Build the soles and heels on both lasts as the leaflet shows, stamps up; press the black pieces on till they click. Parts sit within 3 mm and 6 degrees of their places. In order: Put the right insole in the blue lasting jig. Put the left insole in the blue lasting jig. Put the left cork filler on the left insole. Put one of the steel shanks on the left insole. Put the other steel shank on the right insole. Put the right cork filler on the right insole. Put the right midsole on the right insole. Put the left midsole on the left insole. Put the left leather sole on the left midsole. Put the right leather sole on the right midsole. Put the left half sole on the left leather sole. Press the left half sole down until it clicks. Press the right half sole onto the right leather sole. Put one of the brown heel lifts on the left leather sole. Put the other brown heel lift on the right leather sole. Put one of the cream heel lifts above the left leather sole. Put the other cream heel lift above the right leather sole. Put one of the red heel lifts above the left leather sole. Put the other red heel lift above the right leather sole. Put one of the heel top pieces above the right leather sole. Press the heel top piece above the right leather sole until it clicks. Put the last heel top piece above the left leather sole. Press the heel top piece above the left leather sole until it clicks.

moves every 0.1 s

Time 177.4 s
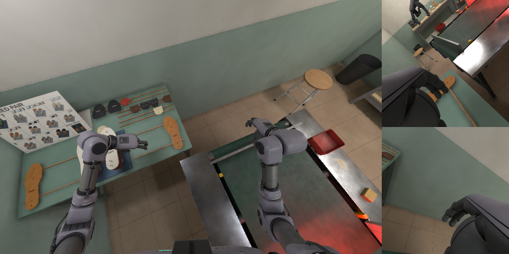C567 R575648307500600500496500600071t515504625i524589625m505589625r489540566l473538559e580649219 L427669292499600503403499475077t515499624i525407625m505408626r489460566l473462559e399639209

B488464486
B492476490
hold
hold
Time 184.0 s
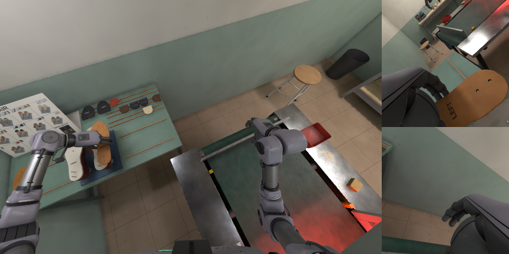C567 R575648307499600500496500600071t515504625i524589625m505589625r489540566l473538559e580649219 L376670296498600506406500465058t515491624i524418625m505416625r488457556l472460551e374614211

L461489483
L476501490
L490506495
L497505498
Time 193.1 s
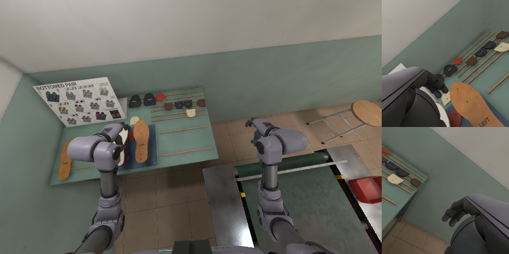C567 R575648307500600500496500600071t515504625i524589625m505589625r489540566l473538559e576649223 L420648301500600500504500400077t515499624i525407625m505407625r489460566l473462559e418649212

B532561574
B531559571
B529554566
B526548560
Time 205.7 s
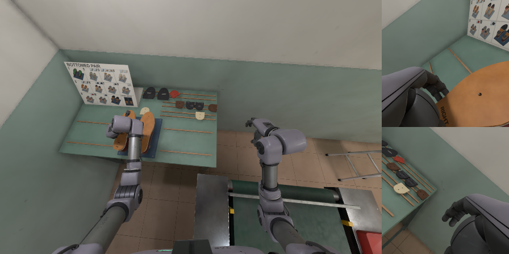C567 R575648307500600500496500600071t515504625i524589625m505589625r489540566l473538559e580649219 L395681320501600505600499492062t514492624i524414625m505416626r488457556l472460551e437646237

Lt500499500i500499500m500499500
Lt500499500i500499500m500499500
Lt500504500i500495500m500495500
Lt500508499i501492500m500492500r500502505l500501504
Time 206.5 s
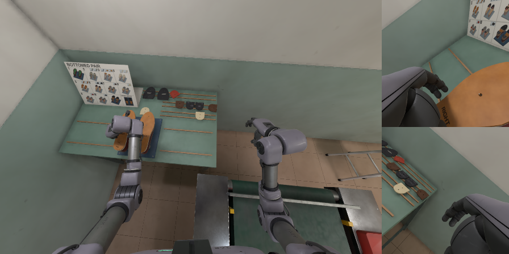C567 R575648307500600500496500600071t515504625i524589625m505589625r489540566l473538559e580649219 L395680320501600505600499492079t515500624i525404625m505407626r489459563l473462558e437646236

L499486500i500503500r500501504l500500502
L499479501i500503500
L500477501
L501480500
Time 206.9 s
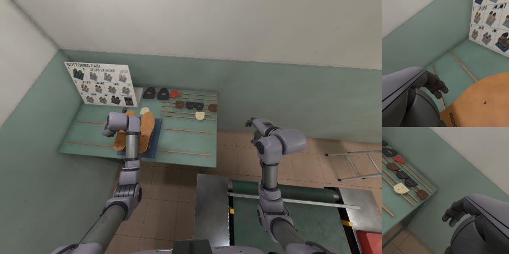C567 R575648307500600500496500600071t515504625i524589625m505589625r489540566l473538559e580649219 L395672320501600505600499492076t515499624i525407625m505408626r489460566l473462559e437645238

L500487500i500501500
L500493500
hold
hold
hold
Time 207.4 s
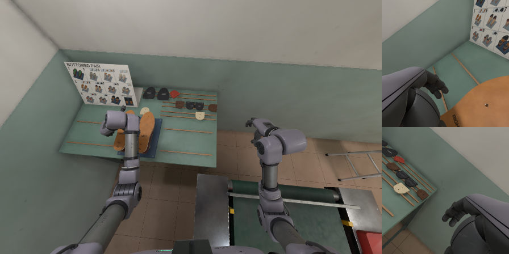C567 R575648307500600500496500600071t515504625i524589625m505589625r489540566l473538559e580649219 L395669320501600505600499492076t515499624i525408625m505408626r489460566l473462559e436645239

B503500497
B509498487
L500500501 B519495472
B530491457
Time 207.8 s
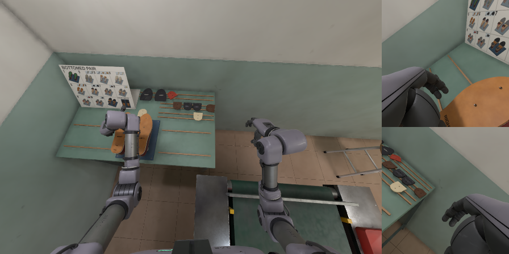C567 R575648307500600500496500600071t515504625i524589625m505589625r489540566l473538559e581649219 L395669320501600505600499492076t515499624i525408625m505408626r489460566l473462559e437645241

B539488444
B545486435
B550484427
B552483424
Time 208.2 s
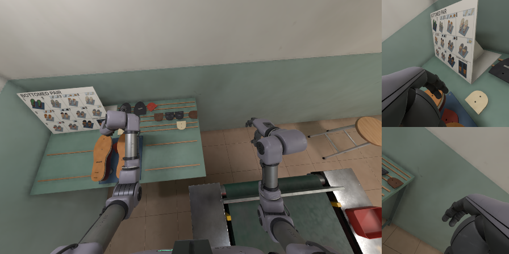C567 R575648307499600500496500600071t515504625i524589625m505589625r489540566l473538559e582649219 L395669320501600505600499492076t515499624i525408625m505408626r489460566l473462559e438645244

B551483425
B549484427
B544486434
B538488444
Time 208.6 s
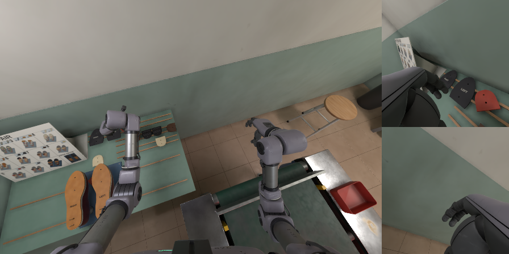C567 R575648307500600500496499600071t515504625i524589625m505589625r489540566l473538559e580649218 L395669320501600505600499492076t515499624i525408625m505408626r489460566l473462559e436645239

B531490455
B520494471
B510497485
hold
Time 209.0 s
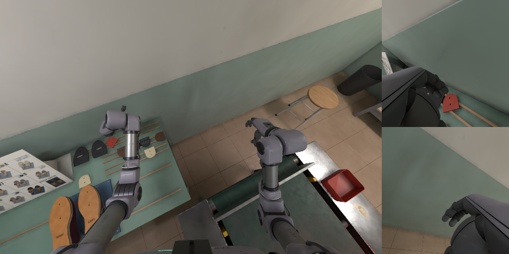C567 R575648307500600500496500600071t515504625i524589625m505589625r489540566l473538559e580649218 L395669320501600505600499492076t515499624i525408625m505408626r489460566l473462559e436645239

hold
hold
hold
hold
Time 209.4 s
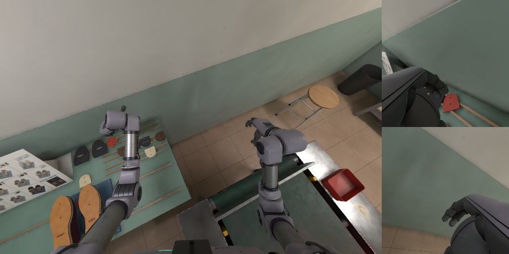C567 R575648307500600500496500600071t515504625i524589625m505589625r489540566l473538559e580649219 L395669320501600505600499492076t515499624i525408625m505408626r489460566l473462559e436645239

hold
L490507495500497500500i500499500m500499499
L479514490499494500500t500504500i500496500m500496499
L466523484499491500500i500495500m500495500
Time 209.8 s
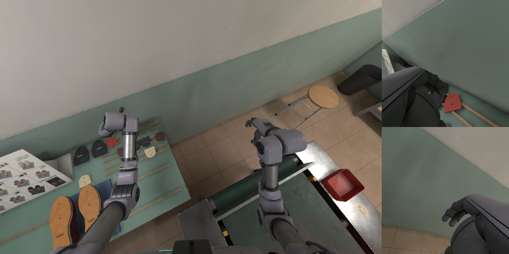C567 R575648307500600500496500600071t515504625i524589625m505589625r489540566l473538559e580649219 L391672318501600505600499496078t515500624i525407625m505407625r489460566l473462559e433645237

L457528481499489500500
L451532478498487500500i500499500
L451532477498486500500
L451532477498486500500
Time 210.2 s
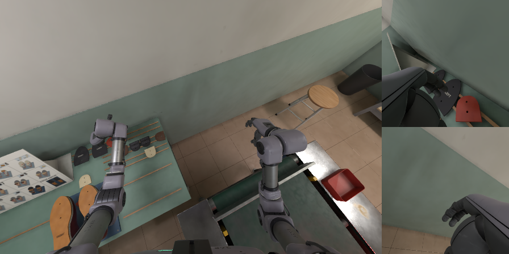C567 R575648307500600500496500600071t515504625i524589625m505589625r489540566l473538559e580649219 L372685309501600502599499514085t515503624i525403625m505403626r489460566l473462559e420644233

L452531478499487500500
L456528480499488500500
L462524482499490501500
L472518487499492501500
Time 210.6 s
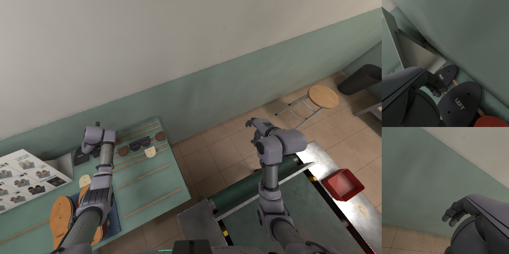C567 R575648307500600500496500600071t515504625i524589625m505589625r489540566l473538559e580649219 L353697301501600501595499531085t515503624i525403625m505403626r489460566l473462559e411640233

L482512491499495501500
L492506496
L497502499500499500500
hold
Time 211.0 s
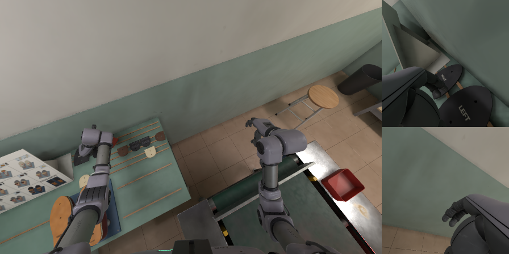C567 R575648307500600500496500600071t515504625i524589625m505589625r489540566l473538559e580649219 L348700298500600500594500535085t515503624i525403625m505403626r489460566l473462559e409638235

hold
L500507500
L501515500500500501500
L501517500
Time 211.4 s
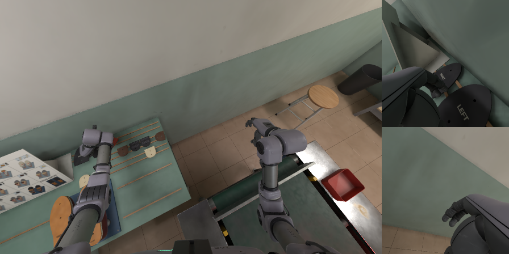C567 R575648307500600500496500600071t515504625i524589625m505589625r489540566l473538559e580649219 L348703298500600500593500536085t515503624i525403625m505403626r489460566l473462559e410638236

L501514500
L500508500
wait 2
Lt501497500i500502500
Lt501494500i500505500
hold
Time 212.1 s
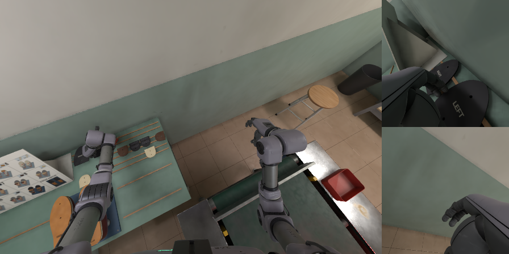C567 R575648307500600500496500600071t515504625i524589625m505589625r489540566l473538559e580649219 L348707298499600500593501536083t515502624i525406625m505403625r489460566l473462559e411638237

Lt500493501i499506500
Lt500492501i499506500
Li499506501
Li500501500
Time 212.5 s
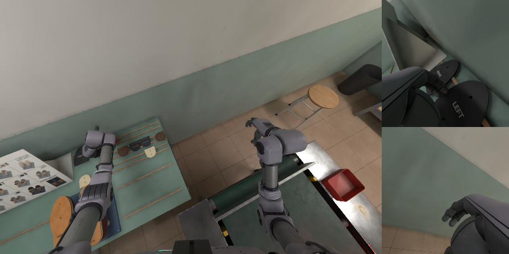C567 R575648307500600500496500600071t515504625i524589625m505589625r489540566l473538559e580649219 L348707298499600500593500536078t514498624i525408625m505403625r489460566l473462559e411638237

hold
Lt501497500i500502500m500501500
Lt501490501i500506501m500505500r500500498l500500499
Lr500500497l500500497
hold
Lt501488500i499507500m500504500r500500497
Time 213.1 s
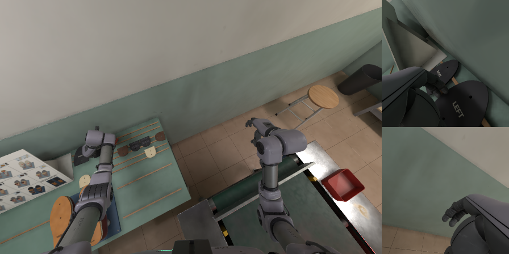C567 R575648307500600500496500600071t515504625i524589625m505589625r489540566l473538559e580649219 L348706299499600500593501536076t514497625i525408625m505405625r489460563l473462556e411638237

Lt501487500m500504500r500500497l500500498
Lt501486500i499508500m500505500l500500498
Lt501484500i499509501r500500497l500500498
hold
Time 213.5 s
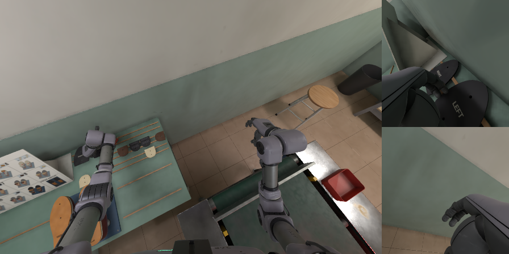C567 R575648307500600500496500600071t515504625i524589625m505589625r489540566l473538559e580649219 L348707299499600500593501536075t514497625i525408625m505406625r489460559l473462554e411638238

L500502499t501482500i499510501m500506501r500499498l500499498
L500501499
Lm500506500r500499498l500499498
hold
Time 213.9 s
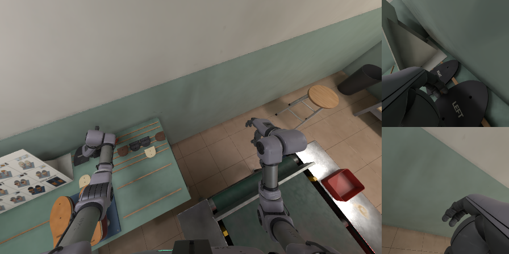C567 R575648307500600500496500600071t515504625i524589625m505589625r489540566l473538559e580649219 L348706299499600500593501536075t513497625i525408626m505406625r488458557l473461552e411638238

L500500500
Lr500499499l500499499
L500499500
hold
L500498500
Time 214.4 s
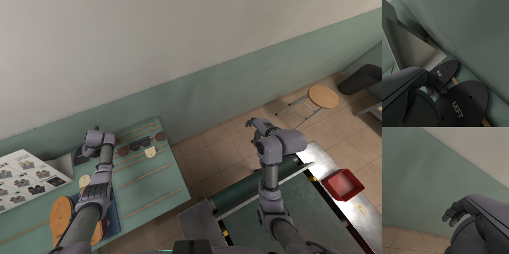C567 R575648307500600500496500600071t515504625i524589625m505589625r489540566l473538559e580649219 L348706299499600500593500536075t513497625i525408626m505406625r488457556l472460551e411638238

L500495500
L501489498
L505477492500502500500
L511465485500504500500
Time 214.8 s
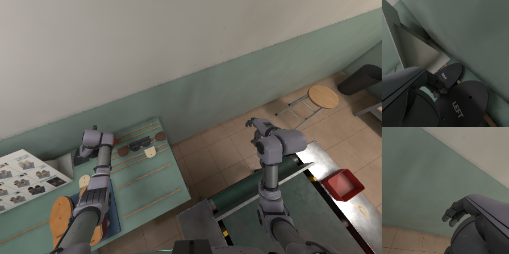C567 R575648307500600500496500600071t515504625i524589625m505589625r489540566l473538559e580649219 L350699296499600500594501534075t513497625i525408626m505406625r488457556l472460551e409639233

L516452482500509500500
L519444484500513500500
L520443486499514499500t502485498i499510499m500508499l500499500
L518450487499513499500t501488497i499511498m500511499
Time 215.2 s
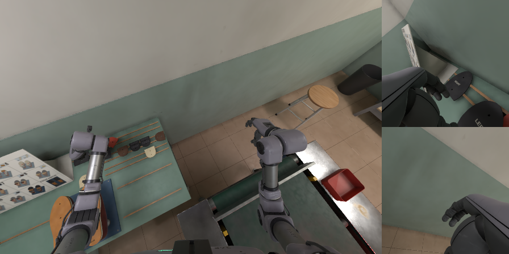C567 R575648307500600500496500600071t515504625i524589625m505589625r489540566l473538559e580649219 L356680291499600501598501520048t515479624i524418626m505413625r488457556l472460551e402640216

L513467491499509499500t500503500i500499499m500502500r500503510l501502509
L505486496t499504501i500498500m500501501
Lt499502502i500501501m500503501
Lt500498500
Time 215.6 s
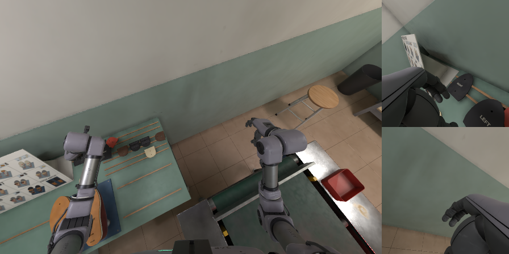C567 R575648307500600500496500600071t515504625i524589625m505589625r489540566l473538559e580649219 L359671288500600500599500512042t515478625i523423625m505420625r489460566l473462560e398638211

L500500500t500496500i500505500m500505500
Lt500496500i499505500m500505500
Li499505500m500505500
Lt500497500i500505500m500505500
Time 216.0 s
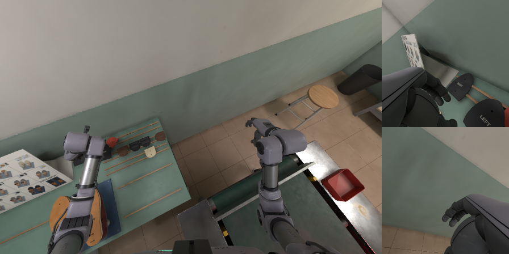C567 R575648307500600500496500600071t515504625i524589625m505589625r489540566l473538559e580649219 L359671288500600500599500512032t515474625i523428626m505425625r489460566l473462560e398638211

Lt500496500i499506500m500505500
Lt500496500i499505500m500505500
Lt500496500i499505500m500505500
Lt500496500i499506500m500505500
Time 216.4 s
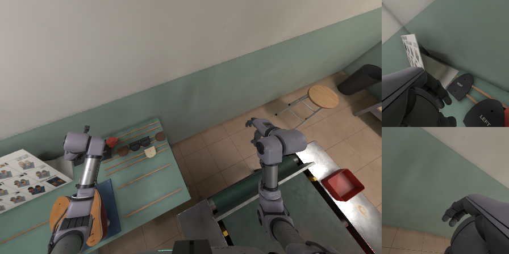C567 R575648307500600500496500600071t515504625i524589625m505589625r489540566l473538559e580649219 L359671288500600500599500512022t515469625i522434626m505431625r489460566l473462560e398638211

Lt500496500i499506500m500505500
Lt500496500i499506500m500505500
Lt500496500i499506500m500505500
Lt500495500i499506500m500505500
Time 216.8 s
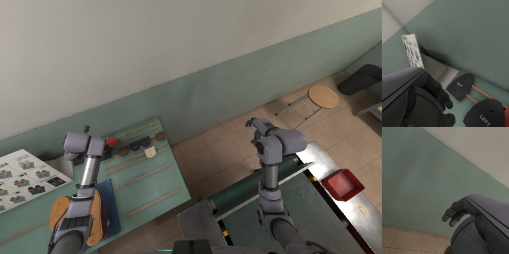C567 R575648307500600500496500600071t515504625i524589625m505589625r489540566l473538559e580649219 L359671288500600500599500512009t515464625i521443626m505438625r489460566l473462560e398638211

Lt500495500i499506500m500505500
Lt500495500i499506500m500505500
L500501500t500502500i500498500m500502500
L499510501501498500500t500507500i501492499m500497500
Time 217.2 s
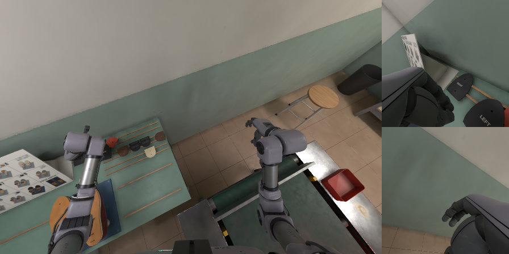C567 R575648307500600500496500600071t515504625i524589625m505589625r489540566l473538559e580649219 L359672288500600500599500513002t515461625i521447626m505443626r489460566l473462560e398638211

L498523503501495499500t500510500i501486500m500492500
L498538505502491498500t500511500i501487500m500490500
L497549506503488497500t500512500i501489500m500489500
L497550505503488498500t500512500i501490500m500489500
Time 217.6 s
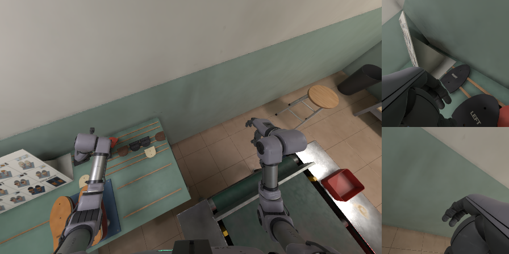C567 R575648307500600500496500600071t515504625i524589625m505589625r489540566l473538559e580649219 L358688290503600503596496526029t515475625i522431626m505431625r489460566l473462560e404641215

L497545505503490498500t500512500i501489500m500489500
L498533504502493499500t500511500i501489500m500489500
L498522503502495499500t500511500i501489500m500489500
L499512502t500511500i501489500m500489500
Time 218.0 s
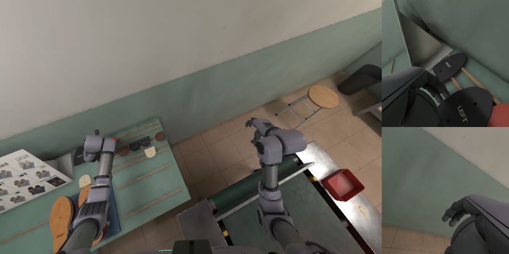C567 R575648307500600500496500600071t515504625i524589625m505589625r489540566l473538559e580649219 L358701292505600506593493535057t515489625i524417626m505417626r489460566l473462560e409643221

L499504500500499500500t500512500i501489500m500489500
Lt500512500i501489500m500489500
Lt500512500i501490500m500489500
Lt500511499i501490500m500489500
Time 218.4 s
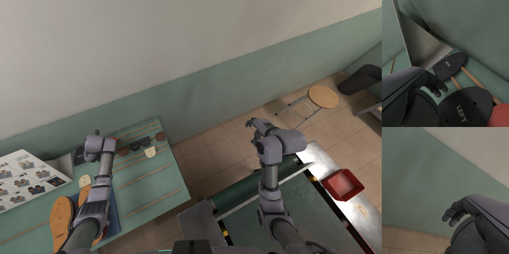C567 R575648307500600500496500600071t515504625i524589625m505589625r489540566l473538559e580649219 L357702292504600506593494536087t515505625i525402626m505402626r489460566l473462560e409643222

Lt500510498i501490499m500489500
hold
hold
L500507500
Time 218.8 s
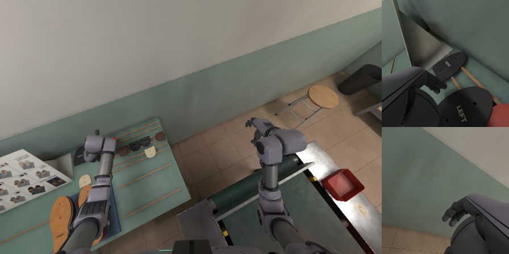C567 R575648307500600500496500600071t515504625i524589625m505589625r489540566l473538559e580649219 L357702292504600506593494536096t515512623i526396625m505394626r489460566l473462560e409643222

L500513500
L501516500
L501513501501500500500
L500508500
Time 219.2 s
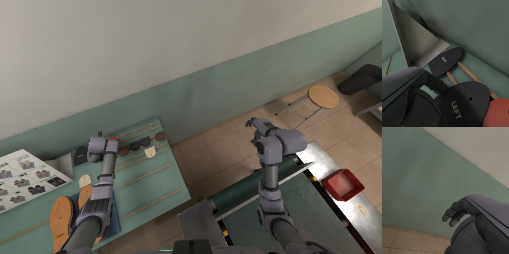C567 R575648307500600500496500600071t515504625i524589625m505589625r489540566l473538559e580649219 L358708292505600506593493536096t515512623i526396625m505393626r489460566l473462560e411643223

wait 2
L500501500
Lm500500499
Lt500498501i500502501m500502500
L500501500500500499500t500495502i500505501m500505500
Lm500506500
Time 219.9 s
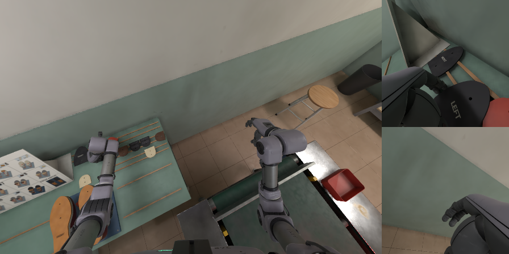C567 R575648307500600500496500600071t515504625i524589625m505589625r489540566l473538559e580649219 L357708292505600506593493536096t515511624i526398626m505394625r489460566l473462560e411643224

Lt500496501i500504500
Lt500499500i500500499m500506500
L501500500i500499500m500506501
Lm500506500
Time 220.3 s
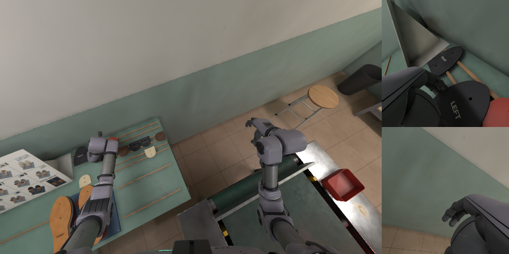C567 R575648307500600500496500600071t515504625i524589625m505589625r489540566l473538559e580649219 L357708292505600506593493536094t515509624i525400625m505400625r489460566l473462560e411643224

Lt500494502i500504501m500502501
Lt500482503i499510501m500506500r500499498l500500498
Lt501472503i499514501m500511500r500500497
Lt501470503i499514502m500514500r500500497l500500497
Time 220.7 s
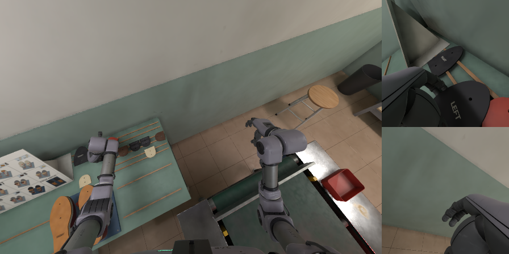C567 R575648307500600500496500600071t515504625i524589625m505589625r489540566l473538559e580649219 L358708292505600506593493536089t514506625i525402625m505401625r489460564l473462558e411643224

Lt501471502i499514502r500500497
Lr500500497l500500498
Lt502472502r500500497l500500498
Lr500500497l500500498
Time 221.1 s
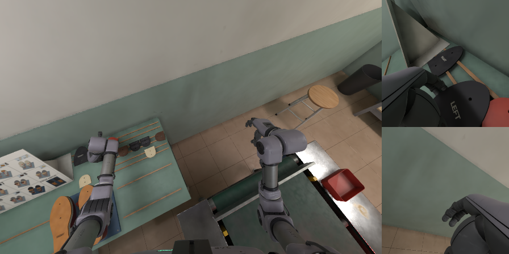C567 R575648307500600500496500600071t515504625i524589625m505589625r489540566l473538559e580649219 L358708292505600506593493536089t514506625i525402626m505401625r489460560l473462556e411643224

L500498500
L500488502499501501500r500499498l500499498
L501475504499503502500
L502458508498505502500
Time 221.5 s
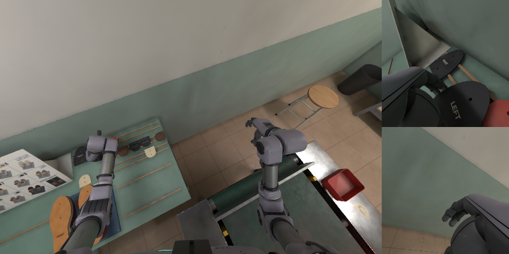C567 R575648307500600500496500600071t515504625i524589625m505589625r489540566l473538559e580649219 L358705293504600506594494535089t514506625i525402626m505401625r488459558l473462554e410643223

L503448509497506502500t503472502r500499499l500499498
L503446510497506502500
L502453508497505502500
L502464506498504501500t502472502r500499499l500499499
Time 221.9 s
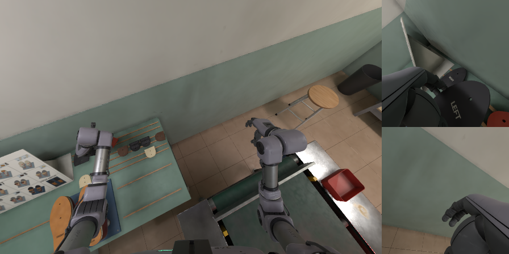C567 R575648307500600500496500600071t515504625i524589625m505589625r489540566l473538559e580649219 L359682296501600501596499526089t515506625i525402626m505401625r488458557l472460552e407641224

L501477504499503501500
L501488502
hold
hold
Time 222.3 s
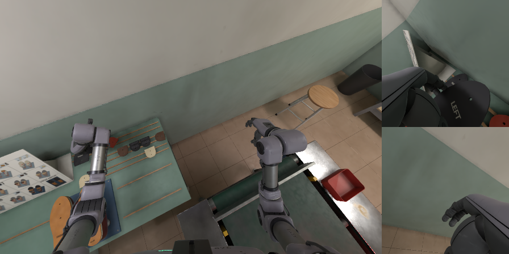C567 R575648307500600500496500600071t515504625i524589625m505589625r489540566l473538559e580649219 L359676297500600501597500524089t515506625i525402626m505401625r488457556l472460551e406640225

hold
B497498503
B490490512
L500501499499500500500 B479480525
B468469538
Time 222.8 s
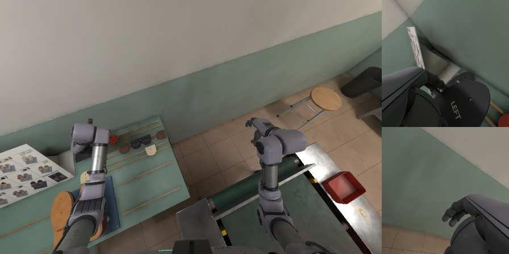C567 R575648307500600500496500600071t515504625i524589625m505589625r489540566l473538559e580649218 L359675298500600500597500524089t515506625i525402626m505401625r488457556l472460551e406640225

B461463545
B457458551
B457457552
B460460549
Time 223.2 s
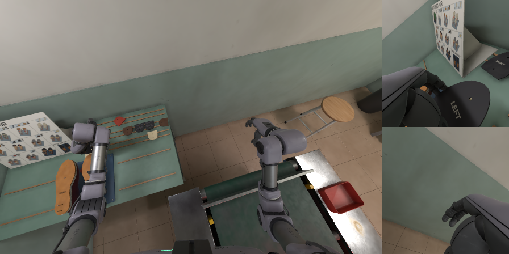C567 R575648307500600500496500600071t515504625i524589625m505589625r489540566l473538559e580649219 L359676297500600500597500524089t515506625i525402626m505401625r488457556l472460551e406640225

B467468540
B475477530
B486488516
Lt501473502i499515502
